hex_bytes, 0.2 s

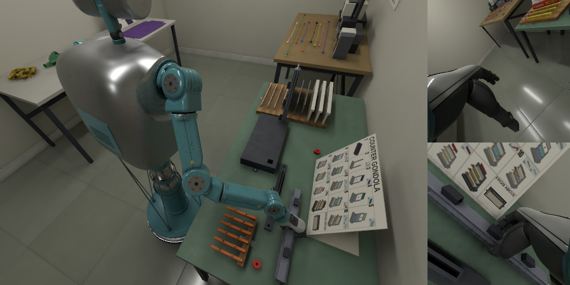R 270 856 273, 0 100 0, 91 0 -42, 33, tips 16 23 124, 23 71 125, 6 71 126. L -357 640 1053, 0 100 0, -56 0 -83, 96, tips 15 12 123, 23 -106 124, 6 -106 125. Base. Camera 1600, -4 74 67, 100 5 0

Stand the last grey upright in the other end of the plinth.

7FE7FB682800800800CF1800800800800800800800800800800800800800800800000800800800800800800800800800800800800
